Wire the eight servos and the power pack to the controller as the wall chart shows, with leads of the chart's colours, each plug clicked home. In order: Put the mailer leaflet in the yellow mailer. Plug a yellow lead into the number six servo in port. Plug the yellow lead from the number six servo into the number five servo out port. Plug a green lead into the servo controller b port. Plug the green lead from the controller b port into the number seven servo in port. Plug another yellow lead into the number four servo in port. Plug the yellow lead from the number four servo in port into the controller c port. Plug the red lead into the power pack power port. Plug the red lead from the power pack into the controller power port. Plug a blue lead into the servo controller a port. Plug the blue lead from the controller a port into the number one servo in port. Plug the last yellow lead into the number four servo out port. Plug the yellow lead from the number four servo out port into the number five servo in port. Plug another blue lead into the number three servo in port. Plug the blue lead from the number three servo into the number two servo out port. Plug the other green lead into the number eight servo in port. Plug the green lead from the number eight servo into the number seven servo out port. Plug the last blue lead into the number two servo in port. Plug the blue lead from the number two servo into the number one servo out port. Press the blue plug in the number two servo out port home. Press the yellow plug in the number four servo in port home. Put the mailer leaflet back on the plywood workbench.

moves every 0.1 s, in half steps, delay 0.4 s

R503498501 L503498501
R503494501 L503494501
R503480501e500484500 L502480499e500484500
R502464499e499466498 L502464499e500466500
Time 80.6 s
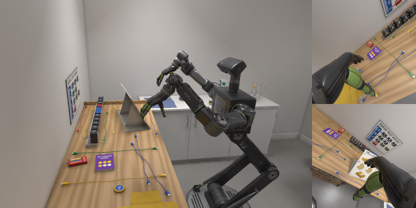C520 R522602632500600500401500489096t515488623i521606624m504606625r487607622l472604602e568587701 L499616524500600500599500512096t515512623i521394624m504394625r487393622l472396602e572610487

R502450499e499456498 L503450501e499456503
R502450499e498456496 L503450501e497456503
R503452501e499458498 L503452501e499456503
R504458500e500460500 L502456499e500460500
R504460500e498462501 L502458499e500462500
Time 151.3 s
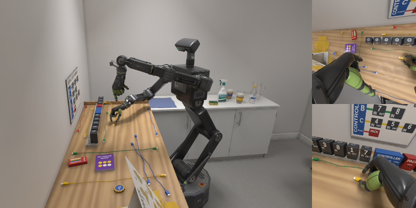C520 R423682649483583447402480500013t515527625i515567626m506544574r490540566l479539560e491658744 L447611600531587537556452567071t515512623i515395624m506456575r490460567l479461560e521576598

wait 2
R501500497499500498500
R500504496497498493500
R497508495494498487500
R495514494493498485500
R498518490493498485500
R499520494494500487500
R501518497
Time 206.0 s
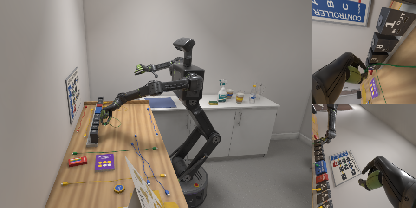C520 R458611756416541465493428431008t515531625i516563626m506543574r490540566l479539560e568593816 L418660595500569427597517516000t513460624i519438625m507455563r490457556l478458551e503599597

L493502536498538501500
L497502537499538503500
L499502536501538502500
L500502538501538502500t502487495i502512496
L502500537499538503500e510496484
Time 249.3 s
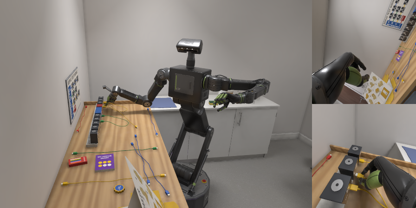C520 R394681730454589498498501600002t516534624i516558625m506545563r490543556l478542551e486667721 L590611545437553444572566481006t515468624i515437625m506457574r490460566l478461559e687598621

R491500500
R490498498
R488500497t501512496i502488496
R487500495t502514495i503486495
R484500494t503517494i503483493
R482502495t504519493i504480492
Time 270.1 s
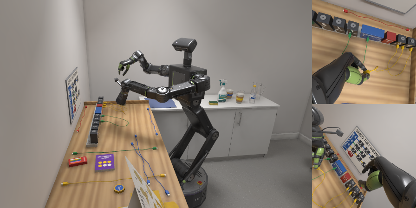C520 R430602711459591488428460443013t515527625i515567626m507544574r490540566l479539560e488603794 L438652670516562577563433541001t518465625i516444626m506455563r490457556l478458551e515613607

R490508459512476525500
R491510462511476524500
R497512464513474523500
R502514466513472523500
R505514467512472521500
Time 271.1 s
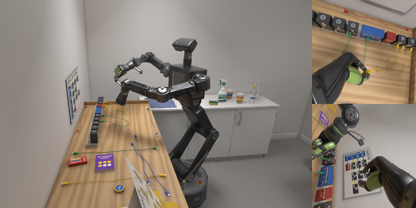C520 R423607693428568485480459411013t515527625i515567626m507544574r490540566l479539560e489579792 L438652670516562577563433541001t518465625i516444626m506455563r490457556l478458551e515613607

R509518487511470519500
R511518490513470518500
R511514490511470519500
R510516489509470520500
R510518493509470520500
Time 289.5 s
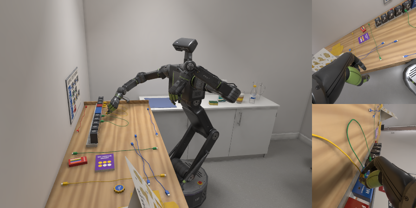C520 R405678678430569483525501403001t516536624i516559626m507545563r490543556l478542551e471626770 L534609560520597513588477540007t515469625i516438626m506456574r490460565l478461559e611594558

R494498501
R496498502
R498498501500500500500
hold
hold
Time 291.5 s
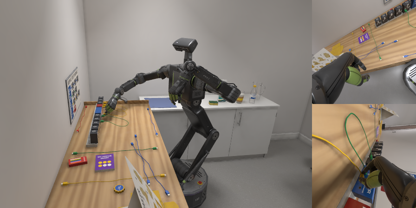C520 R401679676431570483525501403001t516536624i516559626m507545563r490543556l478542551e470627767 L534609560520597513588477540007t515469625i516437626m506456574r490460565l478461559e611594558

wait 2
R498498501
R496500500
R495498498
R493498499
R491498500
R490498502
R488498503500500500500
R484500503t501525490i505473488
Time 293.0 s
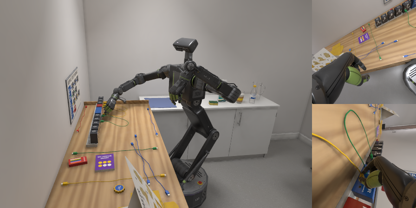C520 R399679676431571483526501403000t516536624i516559626m507545563r490543556l478542551e469628765 L534609560520597513589477540007t515469625i516438626m506456574r490460565l478461559e611594558

hold
hold
R481496502
R477496502
R476496500t500524490i505473487
R477498502
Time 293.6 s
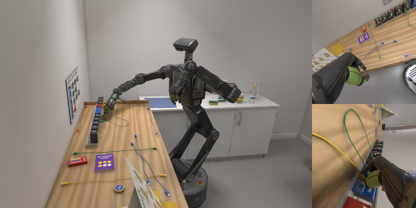C520 R399679676432571483526501403000t516536624i516559626m507545563r490543556l478542551e469628765 L534609560520597513589477540007t515469625i516437626m506456574r490460565l478461559e611594558

hold
R481500502t500525489i504474488
R490500502
R499500503
R503500503
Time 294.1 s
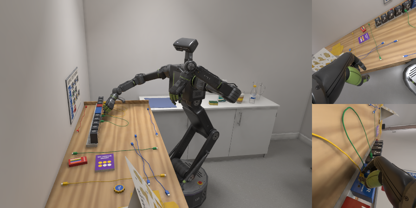C520 R397679675432571483526501403000t518537624i517559626m507545563r490543556l478542551e468628763 L535609560519597513589477540007t515469625i516438626m506456574r490460565l478461559e611594558

R507500501
hold
hold
R500498500
R496498500
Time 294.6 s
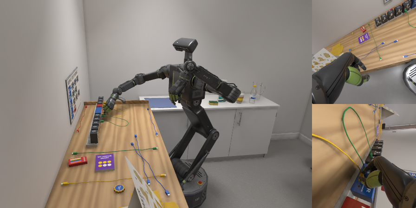C520 R398679675431570483525501403000t518537624i516559626m507545563r490543556l478542551e468628764 L534609560520597513589477540007t515469625i516438626m506456574r490460565l478461559e611594558

hold
hold
hold
Rt501520492i503480492
R496498502t500507498i501493498
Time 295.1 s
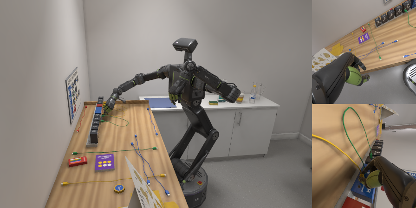C520 R398679675431570483525501403000t517537624i516559626m507545563r490543556l478542551e468628764 L534609560520597513588477540007t515469625i516437626m506456574r490460565l478461559e611594558

Rt500499500i500501500
Rt500497500i500503500
Rt500496500i500503500
hold
Ri499503500
hold
Ri499504500
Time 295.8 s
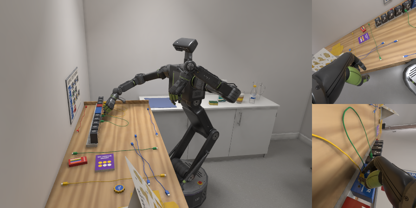C520 R398679675431570483525502403004t517534625i516561626m507545563r490543556l478542551e468628764 L534609560520597513588477540007t515469625i516438626m506456574r490460565l478461559e611594558

R500494500
R503488501
R507478501i499504501
R512468503
R517454503t499499500i500499500m500500502r500499502l500499501
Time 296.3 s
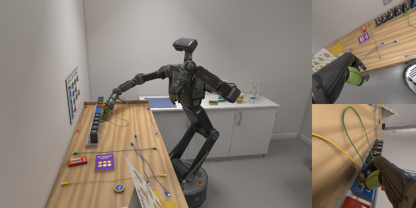C520 R397679675431570483525501403007t517532624i515562625m507545563r490543556l478542551e468628764 L534609560520597513588477540007t515469625i516438626m506456574r490460565l478461559e611594558

R520442504i501497500m500499505r500497503l500499503
R518438505t498499500m500499504r500498506l500499503e499472516
R515442504i500498500m499499507r500500505l501499505e497472512
R510456502m499500504r500500503
R504472500m500501504r500500502l500500503
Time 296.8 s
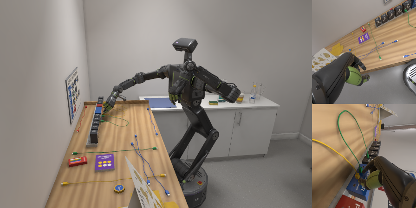C520 R400671675431570483525501403009t517532624i515566626m507545564r490542557l478541551e469624768 L534609560520597513588477540007t515469625i516438626m506456574r490460565l478461559e611594558

R501486502m500500502r500500502l500500502
Rm500500502r500500502
Rm500500502r500500502l500500501
Rm500500502l500500501
R503494501r500499501
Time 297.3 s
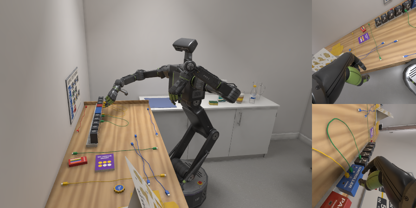C520 R403660676431570483525501403008t515531624i515563626m506544571r490541563l478540557e469619770 L534609560520597513588477540007t515469625i516438626m506456574r490460565l478461559e611594558

R501482502r500499501
R501470502
R501464502l501499501
R503466501
R500476500
hold
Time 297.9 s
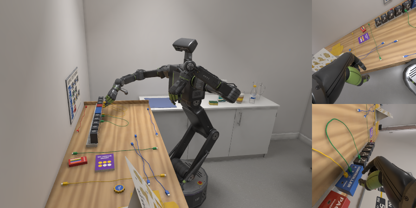C520 R403658676431570483525501403007t515531624i515563626m506543574r490540566l478540559e469619770 L534609560520597513588477540007t515469625i516438626m506456574r490460565l478461559e611594558

hold
hold
Rt504502500i500503500m500500501
Rt527514497i499525500m499500514r500500505l500500501
Rt546531484i503553492m497529546r498510535l499500514
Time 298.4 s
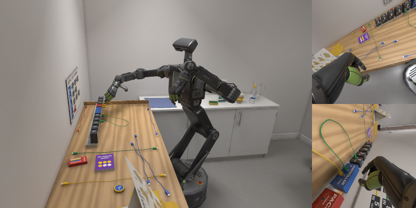C520 R402652676431570483526501403007t515531624i515563626m506543574r490540566l479539560e468617770 L534609560520597513588477540007t515469625i516438626m506456574r490460565l478461559e611594558

Rt545547468i507568477m495581544r493552554l492522540
Rt521554457i509551475m498602515r493596531l483564537
Rt497545464i509528480m501578487r495589501l480578512
Rt492526478i506510490m502534482l485560487
Rt495509492i503503497m501507494
Rt497496506i502493507m500477513r500493504l498505496
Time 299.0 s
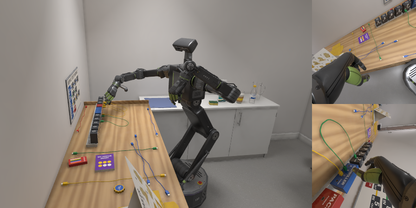C520 R402652676431570483526501403027t566567604i519624613m502594627r486566616l477547590e468617770 L534609560520597513588477540007t515469625i516438626m506456574r490460565l478461559e611594558

Rt492488515i502483515m501421512r503446517l503478513
Rt482482518i502478517m501397473r506406490l514435509
Rt475482513i501478514m501423441r506414451l519421475
Rt480491504i501485508r504454443l515444456
Rt489496501i500491504l508482458
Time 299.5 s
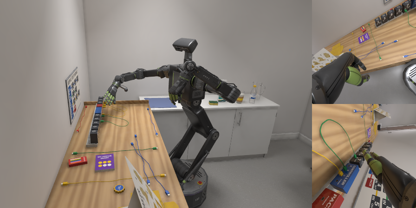C520 R402652676431570483526501403026t561601576i527640601m504643612r483636605l458619588e468617770 L534609560520597513588477540007t515469625i516438626m506456574r490460565l478461559e611594558

Rt497498500m500500494
Rt500497501r500501494
R500500500500502500500
R496502495498504496500r500501497l500500499
R489508485497510493500t500499500r500500499
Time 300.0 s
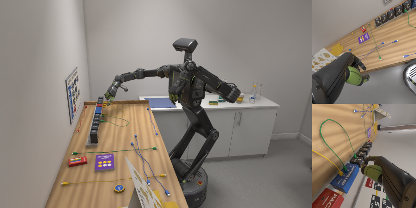C520 R402652676431570483526501403000t533581594i529612621m505540566r490537565l478536561e468617770 L534609560520597513588477540007t515469625i516437626m506456574r490460565l478461559e611594558

R480514476494516487500
R472520469490520483500
R465520463487524482500
R464518460486526480500
R465514459486526480500
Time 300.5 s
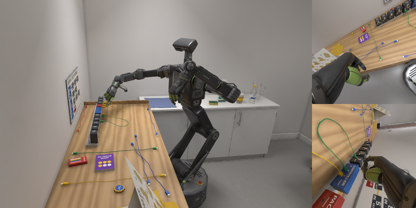C520 R401653674432572484522499402000t533579594i529610621m505540564r490537559l478537554e467618768 L534609560520597513588477540007t515469625i516438626m506456574r490460565l478461559e611594558

R467508458487526482500
R467502458487528482500
R469498457487528482500
R469496457487528482500
R472496458487528482500
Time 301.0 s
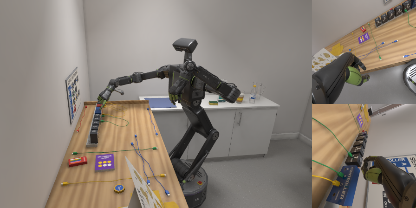C520 R392659663445583489497485401000t533578594i529610621m505540564r490537559l478537554e461624751 L534609560520597513588477540007t515469625i516438626m506456574r490460565l478461559e611594558

R472496458487530482500
R474496459488530484500
R478494457488530484500
R481494458488532484500
R481494460487532486500
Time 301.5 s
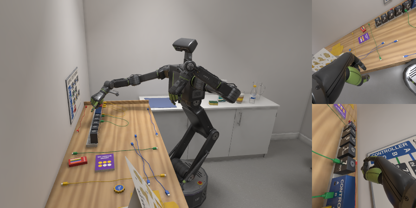C520 R384660652458590491472478407000t533578594i529610621m505540564r490537559l478537554e459624738 L534609560520597513588477540007t515469625i516438626m506456574r490460565l478461559e611594558

R484496466488530488500
R488496470489526490500
R492496477491520491500
R495496485495514494500
R497496493497508497500
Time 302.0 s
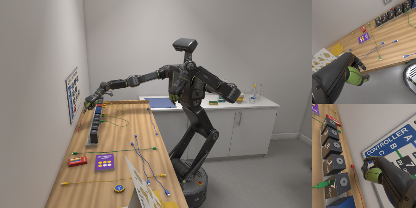C520 R378660639472596490440475424000t533578594i529610621m505540564r490537559l478537554e458621717 L534609560520597513588477540007t515469625i516438626m506456574r490460565l478461559e611594558

hold
hold
hold
hold
hold
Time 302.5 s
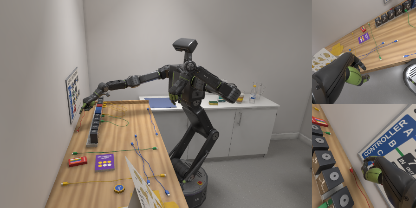C520 R377660634477597488429475434000t533578594i529610621m505540564r490537559l478537554e459619710 L534609560520597513588477540007t515469625i516437626m506456574r490460565l478461559e611594558

hold
B500500507
B500500518
B500500532
B500500543
B500500554
B499500563
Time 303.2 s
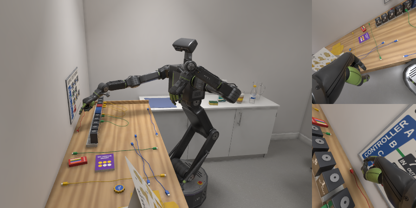C520 R377660632477597488430475433000t533578594i529610621m505540564r490537559l478537554e459620709 L535609560520597513588477541007t515469625i516437626m506456574r490460565l478461559e612594558

B499500570
B500500575
B500500577
B500500577
B500500574
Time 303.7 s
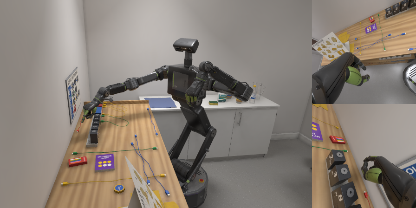C520 R391660596480597484444475421000t533578594i529610621m505540564r490537559l478537554e457620690 L560609555517597517578476557007t515469625i516438626m506456574r490460565l478461559e634594568

B500500569
B499501561
B499501553
B500500542
B500500530
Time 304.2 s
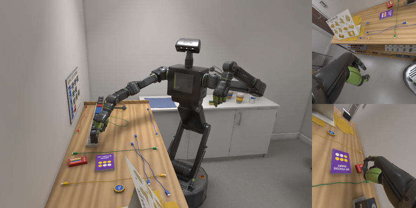C520 R427660547486597478470475408000t533578594i529610621m505540564r490537559l478537554e462619653 L600609559511597521558477578007t515469625i516438626m506456574r490460565l478461559e669594595

B500500516
hold
hold
hold
hold
